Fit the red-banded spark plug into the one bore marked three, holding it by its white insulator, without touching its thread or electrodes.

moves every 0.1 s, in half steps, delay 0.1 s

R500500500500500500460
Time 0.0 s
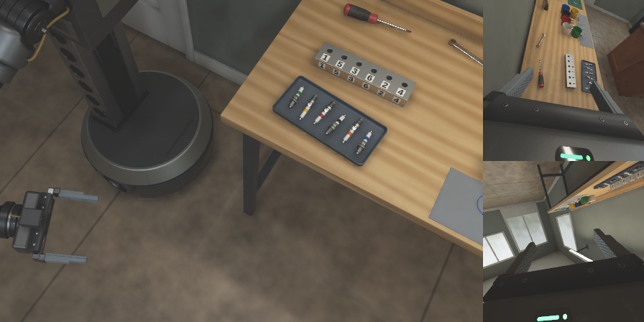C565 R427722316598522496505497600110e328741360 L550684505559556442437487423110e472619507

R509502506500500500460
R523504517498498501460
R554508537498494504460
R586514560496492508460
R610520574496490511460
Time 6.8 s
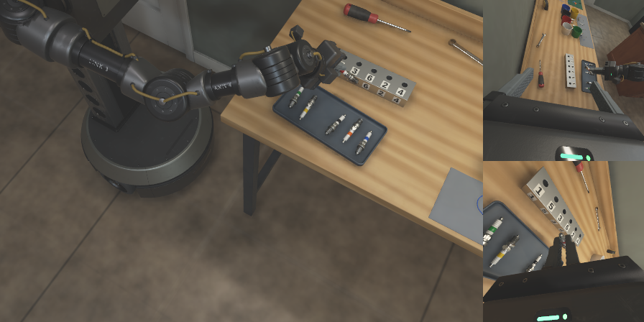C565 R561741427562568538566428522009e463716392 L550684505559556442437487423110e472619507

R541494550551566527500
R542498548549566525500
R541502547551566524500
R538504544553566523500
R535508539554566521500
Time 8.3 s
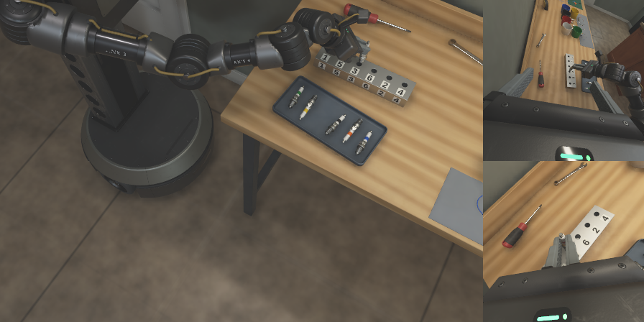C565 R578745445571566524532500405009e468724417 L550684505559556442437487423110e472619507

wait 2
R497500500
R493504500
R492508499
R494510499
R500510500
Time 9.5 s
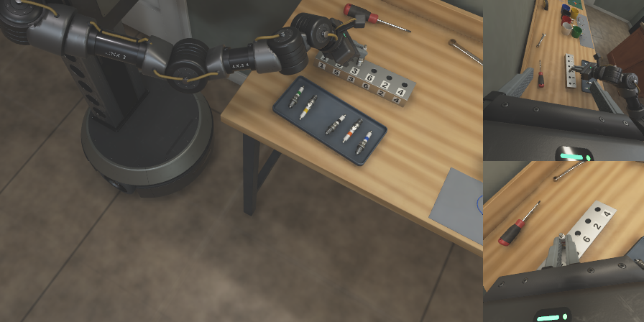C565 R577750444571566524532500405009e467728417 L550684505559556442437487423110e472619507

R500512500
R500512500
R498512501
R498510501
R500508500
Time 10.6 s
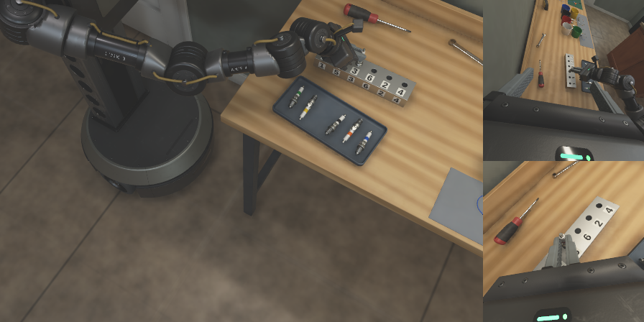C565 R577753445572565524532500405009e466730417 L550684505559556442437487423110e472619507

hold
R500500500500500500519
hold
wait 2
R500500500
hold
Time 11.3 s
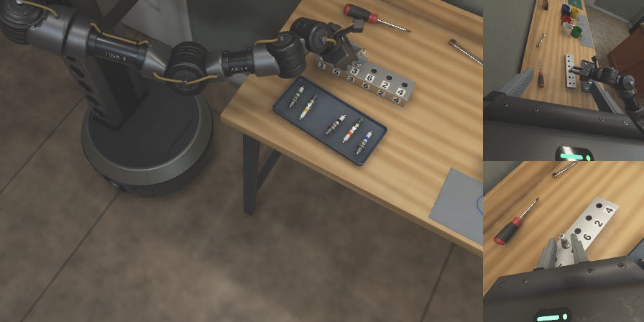C565 R577753445572565524532500405028e466730417 L550684505559556442437487423110e472619507

R499498498500500500532
R493490498
R484474495
R466448491501500502500
R449424483
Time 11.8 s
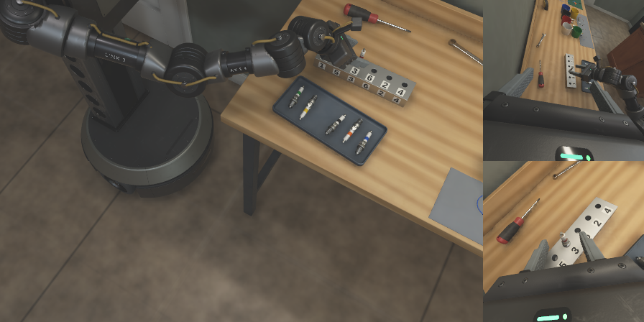C565 R574748444572565525532500405060e466731415 L550684505559556442437487423110e472619507

R437412477e499490478
R435418474e500474464
R449440479e502468463
R466464486e502472473
R484484495e501484484
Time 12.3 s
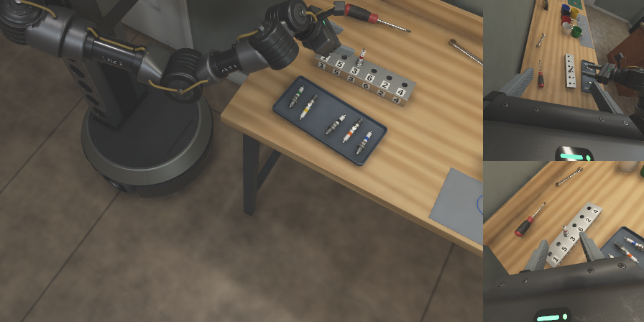C565 R561732439572565524532500405060e466727409 L550684505559556442437487423110e472619507

R494494499
hold
hold
hold
hold
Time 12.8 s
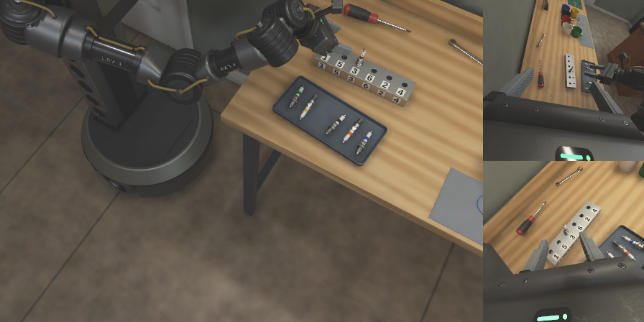C565 R560731439571566525532500405060e466726408 L550684505559556442437487423110e472619507

hold
hold
hold
hold
hold
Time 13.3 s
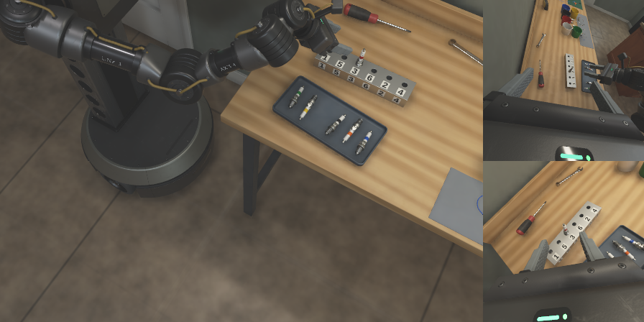C565 R560731439571566525532500405060e466726408 L550684505559556442437487423110e472619507

done
